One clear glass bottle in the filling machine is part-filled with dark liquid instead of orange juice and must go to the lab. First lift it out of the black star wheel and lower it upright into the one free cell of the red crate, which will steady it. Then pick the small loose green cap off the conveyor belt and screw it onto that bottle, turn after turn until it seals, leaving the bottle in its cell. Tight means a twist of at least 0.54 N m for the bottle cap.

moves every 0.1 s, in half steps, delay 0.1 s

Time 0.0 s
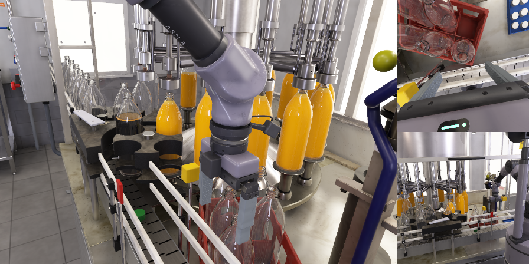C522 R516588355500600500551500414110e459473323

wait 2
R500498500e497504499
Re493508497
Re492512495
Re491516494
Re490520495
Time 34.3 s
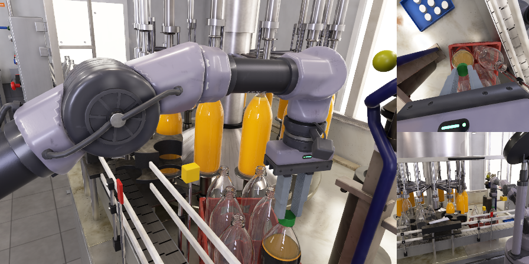C522 R548587360501600501402501482025e476522325

R501542502499546503500
R503548501499554503500
R503548501499556503500
R503548501498556504500
R503548501498556504500
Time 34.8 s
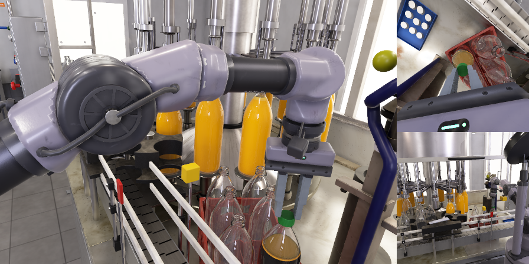C522 R548587359502600501405502530025e476522325

R501548502499558506500
R500548504500558504500
R504548507499556503500
R506548506498542504500
R508548505499528503500
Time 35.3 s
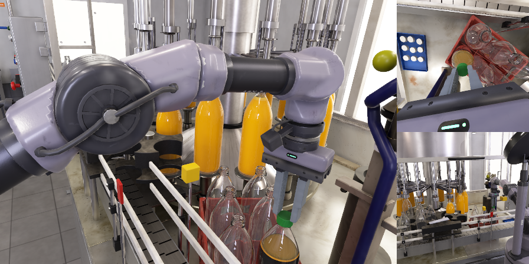C522 R548587359501600501429500570025e476522325

R508548502499522503500
R508548502499522503500
R508550502498522504500
R507506503498498501500
hold
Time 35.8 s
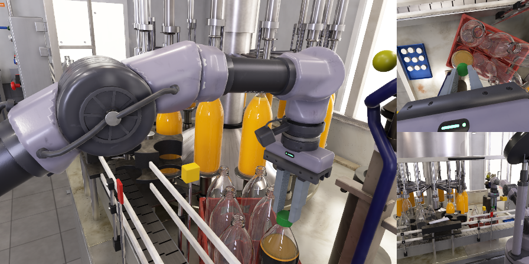C522 R548586360501600501437500577025e476523325

hold
hold
hold
R503502501
R500500500500496500500
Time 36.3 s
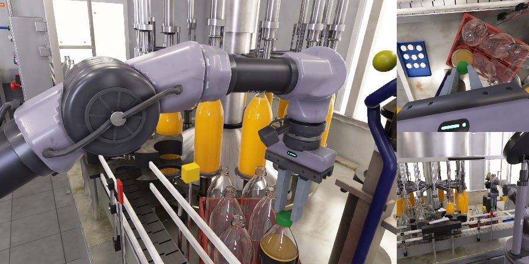C522 R549586360501600501436500577025e476523325

R497498499500476500500
R494496499499456503500
R493496497498446501500
R494498499500446500500
R496498498500466500500
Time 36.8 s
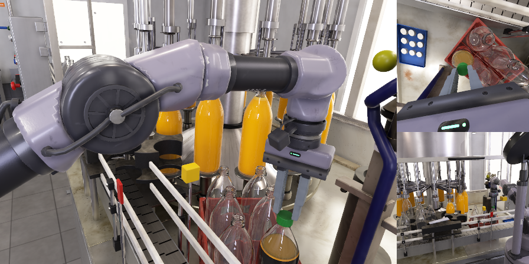C522 R547586359500600500412500547025e475521325

R499500498
hold
R500502500500500500500
hold
hold
hold
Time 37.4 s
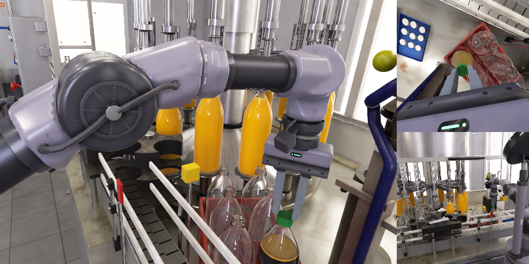C522 R547586359500600500409500542025e475521325

hold
R501500502
hold
R501506502
R500514500
R502516499
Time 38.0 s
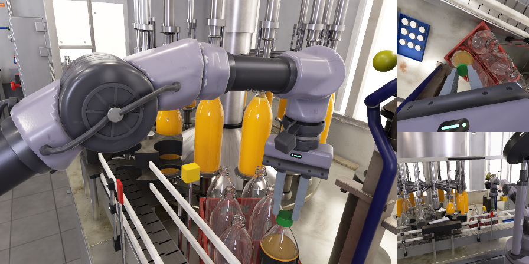C522 R547587359501600500409500542025e475521325

R502520499
R502522499
hold
hold
R502528499499512503500
R502534499499526503500
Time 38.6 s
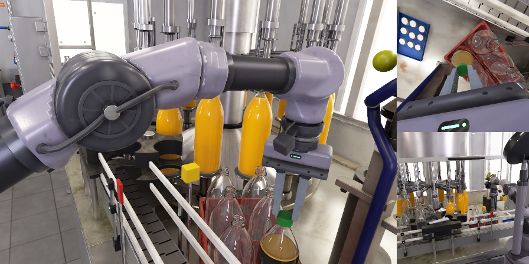C522 R547587359501600501410501543025e475521325

R501542502499538503500
R501548502499542503500
R502548503498534504500
R503548505498524504500
R503548505500518504500
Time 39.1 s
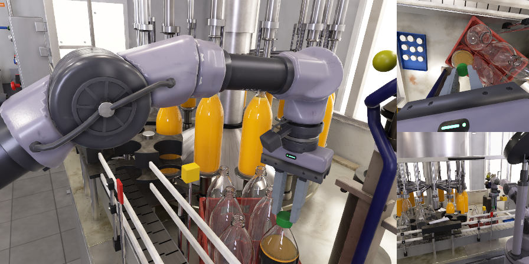C522 R547587359502600501426501567026e475520325

R505548504500518504500
R505548504498518504500
R505548504498518504500
R505548504500520504500
R505550504500520504500
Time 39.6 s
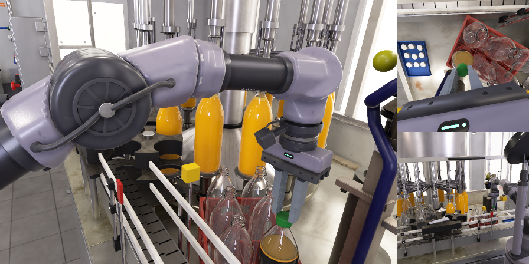C522 R547587359502600501435501576026e475520325

R505550504498518504500
R503550505498518504500
R503550505500520504500
R503550505500520504500
R503550505498518504500
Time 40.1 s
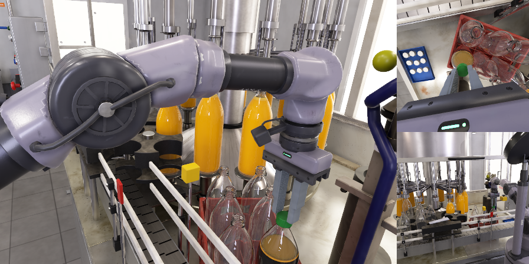C522 R547587359502600501447500585026e475520325

R503550505498516504500
R503550505500514504500
R505550504500514504500
R505550504499516506500
R503550505499514506500
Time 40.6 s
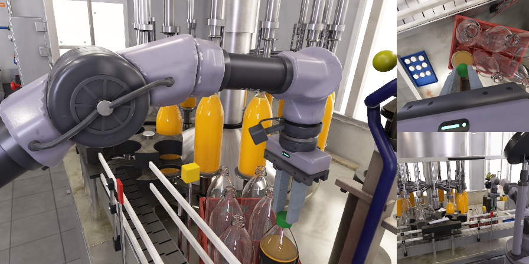C522 R547587359502600501456500590026e475520325

hold
hold
R503552505499508503500
R503552505499512503500
R503554505499518506500
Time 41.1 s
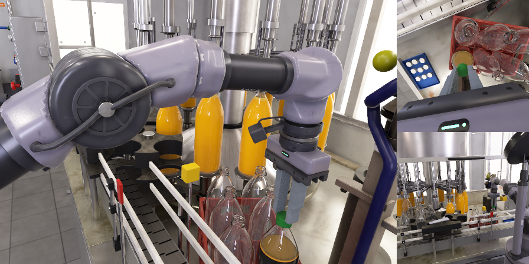C522 R547587359503600501460500592026e474519325

R504554507499522506500
R504554507500524504500
R504554507500524504500
R503554505499524506500
R503554505499522506500
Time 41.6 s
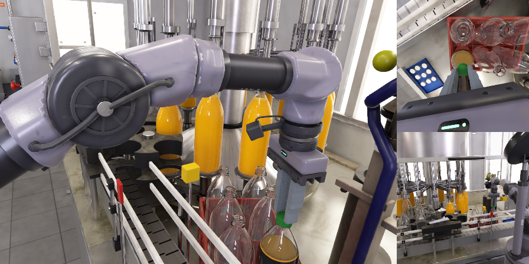C522 R547587359502600501476500597026e475520325

R503554505500516504500
hold
hold
R508506505500500500500
hold
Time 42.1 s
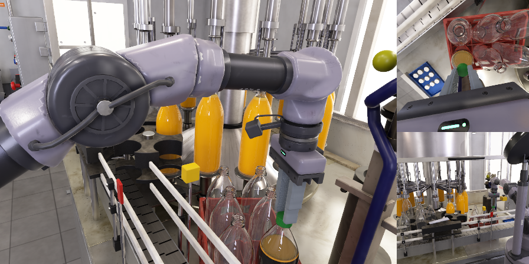C522 R547587359502600501482500598026e474519325

hold
hold
hold
R494482499499502503531
R487456494
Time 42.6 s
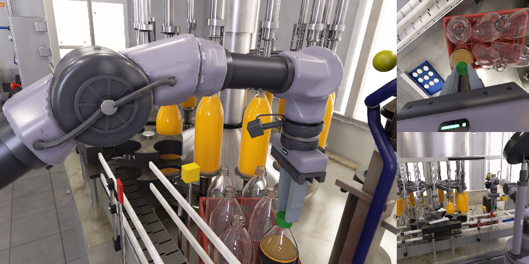C522 R548586359502600501482500598025e474519325

R470444486500500500500
R454448479
R455458481
R468472487
R484488493
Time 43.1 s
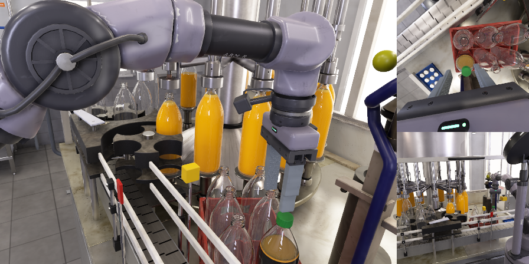C522 R539573355503600501482500598056e465506320

hold
hold
hold
hold
hold
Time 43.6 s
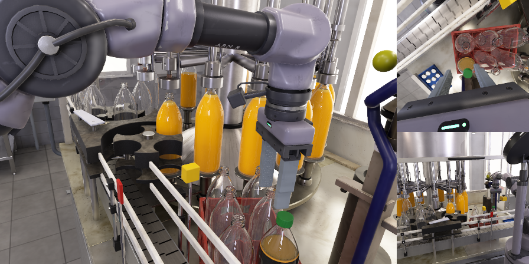C522 R538572355502600501482500598056e464505320

hold
hold
hold
hold
hold
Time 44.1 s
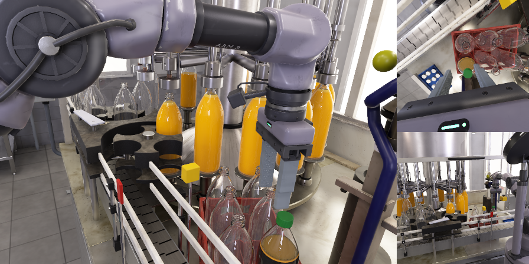C522 R538572355502600501482500598056e464505320

hold
hold
hold
hold
hold
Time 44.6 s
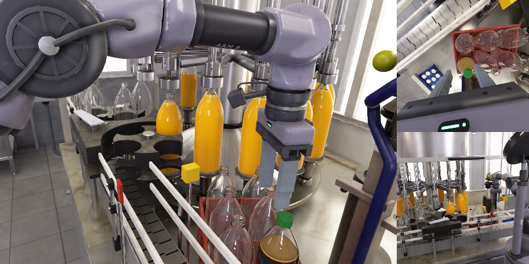C522 R538572355502600501482500598056e464505320

done
